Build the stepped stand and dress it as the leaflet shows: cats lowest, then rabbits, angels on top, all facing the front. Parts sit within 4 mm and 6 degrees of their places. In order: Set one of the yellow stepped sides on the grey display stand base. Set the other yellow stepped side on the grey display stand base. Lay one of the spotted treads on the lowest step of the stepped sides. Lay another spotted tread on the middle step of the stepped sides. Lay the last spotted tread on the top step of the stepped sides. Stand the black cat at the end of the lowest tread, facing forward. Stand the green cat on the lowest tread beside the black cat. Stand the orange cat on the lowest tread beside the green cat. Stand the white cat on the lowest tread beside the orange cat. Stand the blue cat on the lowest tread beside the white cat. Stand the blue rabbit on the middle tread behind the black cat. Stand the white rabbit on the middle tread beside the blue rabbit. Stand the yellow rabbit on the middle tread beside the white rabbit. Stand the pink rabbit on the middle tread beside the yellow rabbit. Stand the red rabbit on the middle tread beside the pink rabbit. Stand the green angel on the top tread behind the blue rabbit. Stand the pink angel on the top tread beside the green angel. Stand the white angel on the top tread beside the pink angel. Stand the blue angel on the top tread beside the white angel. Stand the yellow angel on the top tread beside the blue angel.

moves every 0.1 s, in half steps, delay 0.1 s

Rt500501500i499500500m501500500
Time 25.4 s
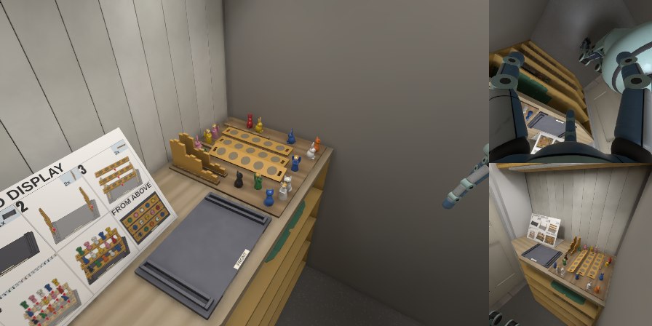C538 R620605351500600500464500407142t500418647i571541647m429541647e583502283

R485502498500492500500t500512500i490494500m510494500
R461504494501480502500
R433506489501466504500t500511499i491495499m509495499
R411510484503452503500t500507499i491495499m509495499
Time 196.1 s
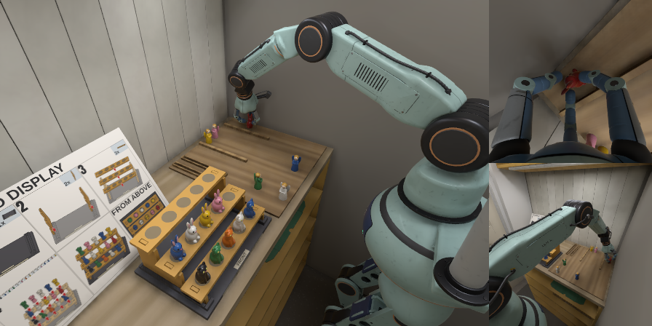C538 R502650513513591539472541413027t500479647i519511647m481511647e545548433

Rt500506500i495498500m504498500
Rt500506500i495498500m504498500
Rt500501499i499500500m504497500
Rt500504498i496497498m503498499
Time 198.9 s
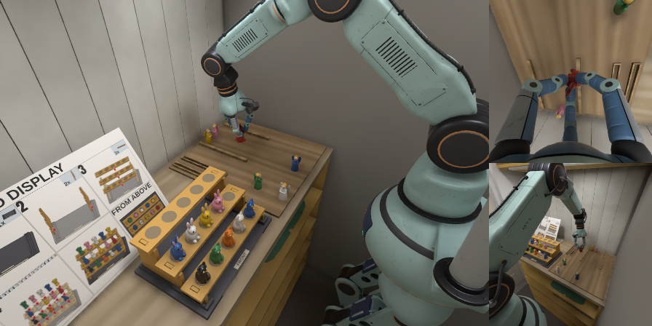C538 R493625446525596509408526470015t500487646i515509647m486508646e543518404

R486474392495546495500
R486474392497546495500i484493492m515495492
R486474394496544493500
R485472394496544493500
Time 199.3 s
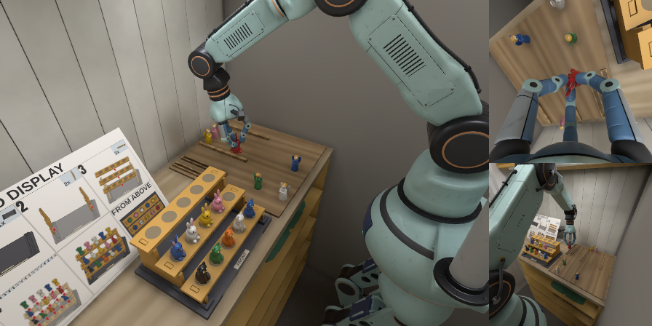C538 R490619422529596497404530501015t500487646i515509647m486508646e542515396

R485474394497544490500
R486476394497544490500
R485484396497544490500
R487512402499540488500
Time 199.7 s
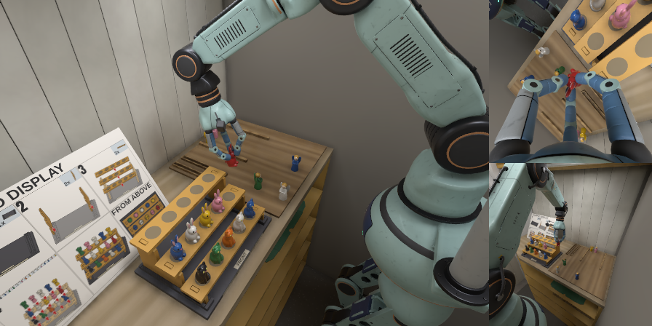C538 R487614399533593486412536531015t500487646i515509647m486508646e541513388

R489542418499532490500
R491556451498520494500
R495550481498510499500
R499530496t500506498i486495493m513496494
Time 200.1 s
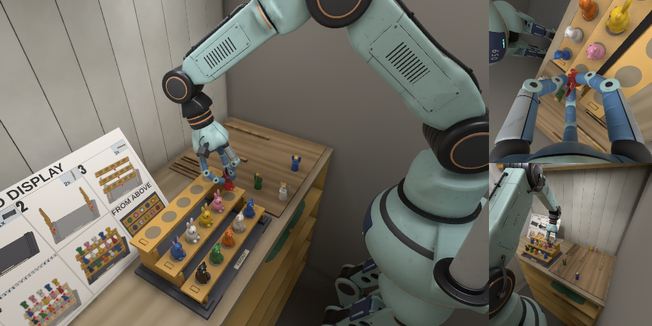C538 R485624387535591480421541545015t500487646i515509647m486508646e535519386

R502510499500500500500t500504499i488496494m511497495
Ri487495494
R500500500i486495493
hold
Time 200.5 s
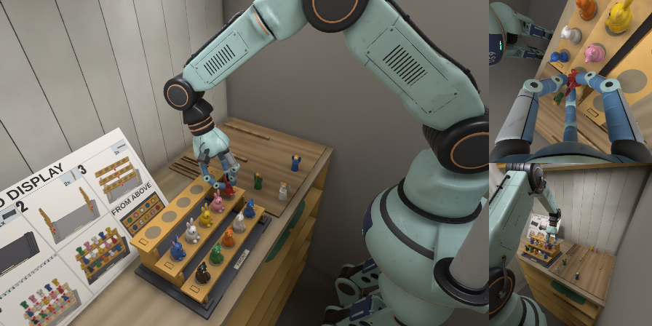C538 R486625387535591480421541545015t500487647i515509647m486508646e535519386

R500500500501502504500
R502502499502504508500
R504504499502504508500
R504504499504504509500
R504504499504506509500
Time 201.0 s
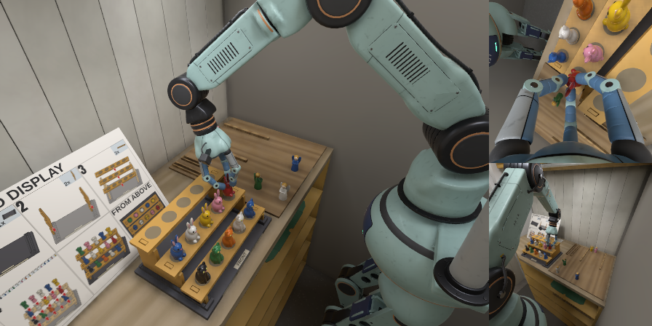C538 R486626387531593480420537547015t500487647i515509647m486508646e536517386

R503504497504506507500
R502510499502504506500
R502516499501502504500t500503498i489496495m509498496
Rt500501500i496499499m503499499
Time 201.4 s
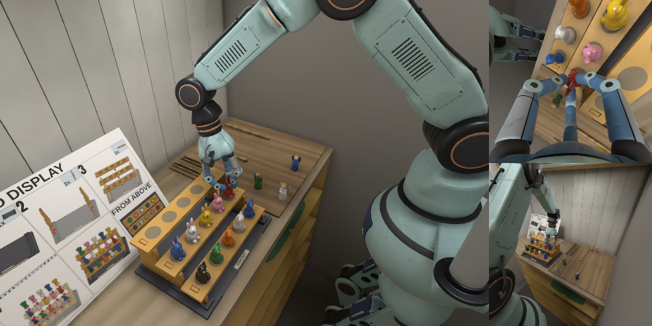C538 R486628387525595482420531551015t500487647i515509647m486508646e539515385

Rt500499500i501501500m499501500
Rt500497500i503502500m497502500
Rt500495500i505503500m496503500
Rt500491500i507503500m493504500
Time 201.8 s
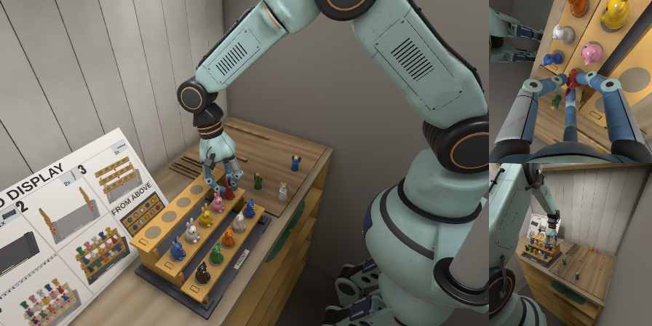C538 R487629387525595482420530552020t500485647i517510647m484510647e539515385

Ri504502500m496502500
Ri501500500m498500500
hold
hold
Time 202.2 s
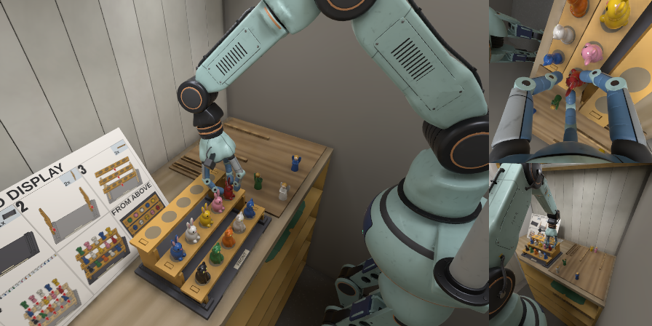C538 R486629387525595482420530552031t500477647i521512647m480512647e539515385

R495478503
R490452511501500502500
R492434525503500503500
R502438541504498507500t500498500i502501500m498501500
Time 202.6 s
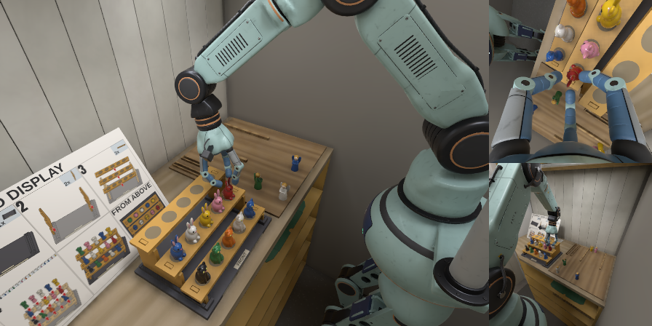C538 R485620389523596483419529552031t500477647i521512647m480511646e542511385

R527482555507496513500
R553532567510494516500
R562556570513492517500
R564558570513492519500
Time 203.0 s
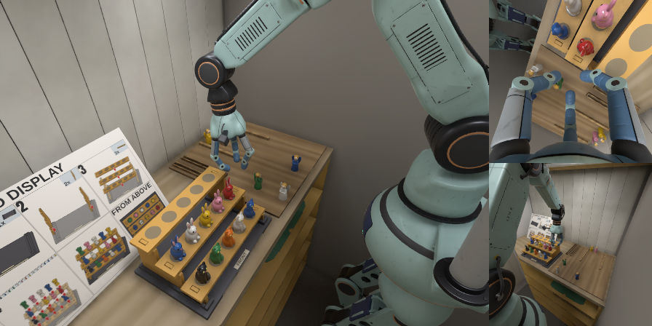C538 R494623403513599490415516550035t500475647i522513647m478512647e550505389

R564558570513492519500
R561556565513494517500
R541552547509496512500
R521544525505498505500
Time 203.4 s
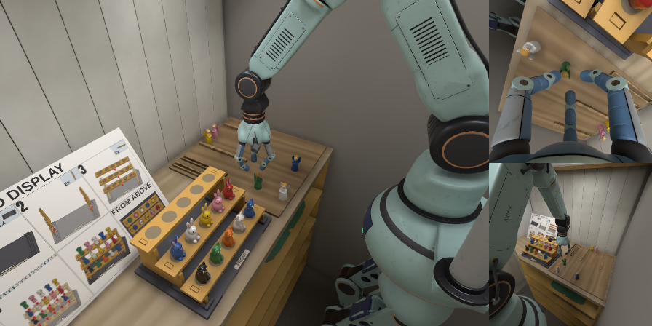C538 R506635417501600499412501547035t500475647i522513647m478512647e554504394

R508526508502498501500
hold
R500500500
hold
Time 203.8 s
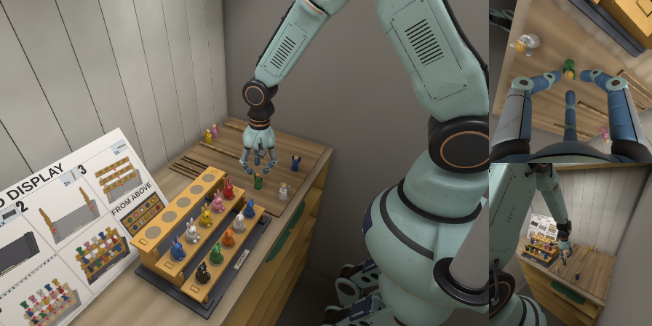C538 R507639418500600500411500546035t500475647i522513647m478512647e553505396

R500504500
R500520500500504500500
R502540499500506500500
R501556502
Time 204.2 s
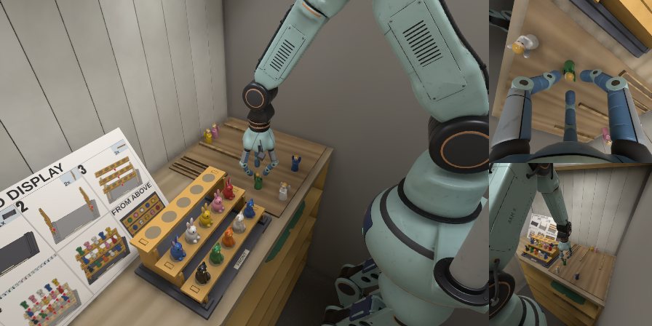C538 R507643418500600500412500548035t500475647i522513647m478512647e551507397

R501564502
R500554500
R500536500
R500518500
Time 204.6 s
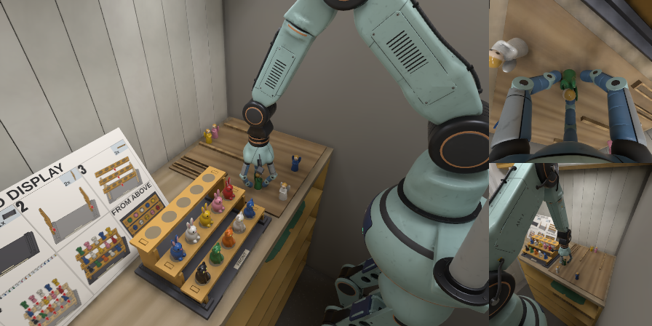C538 R507654418500600500412500548035t500475647i522513647m478512647e544514400

hold
hold
Rt500506500i495497500m504498500
hold
Rt500506500i495497500m504498500
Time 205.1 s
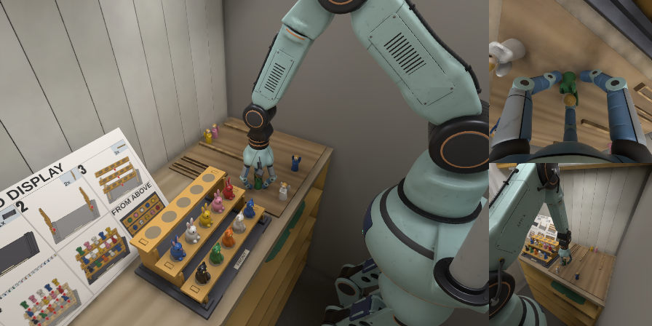C538 R507655418500600500412500548028t500479647i520511647m480511647e544515400

Rt500506499i495497499m504498500
Rt500506499i495497499m504498500
Rt500506500i495497500m504498500
Rt500501500i499499500m501499500
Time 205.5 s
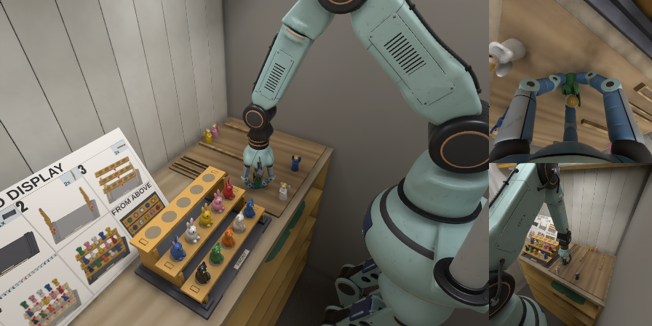C538 R507655418500600500412500548019t500484647i516509647m483510647e544515400

Rt500504498i494496497m506496497
Rt500508495i489493493m511493494
Rt500511494i486492492m514492492
hold
hold
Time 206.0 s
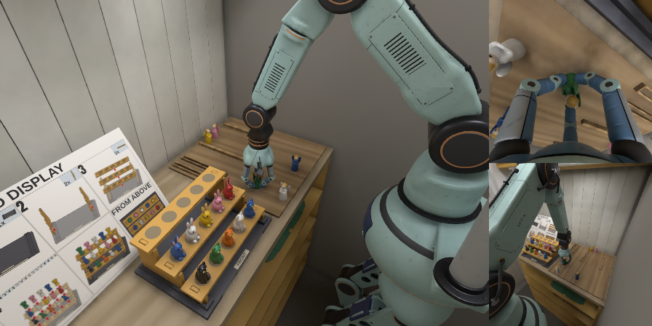C538 R507655418500600500412500548017t500485646i515508646m485509646e544515400

R500476500
R500446500
R502418499
R501400498
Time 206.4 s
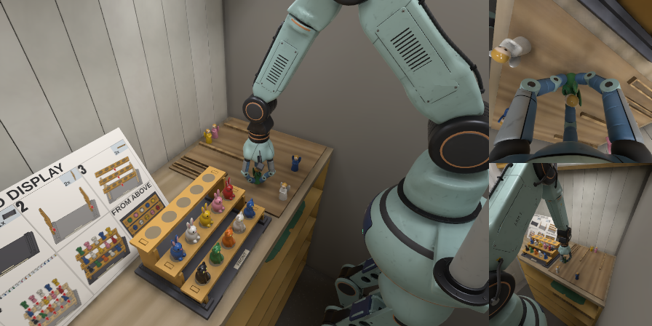C538 R507645418500600500412500548017t500485646i515508646m485508646e550508397

R499390498500502500500
R497392495
R485396481499506498500
R469406467499510498500
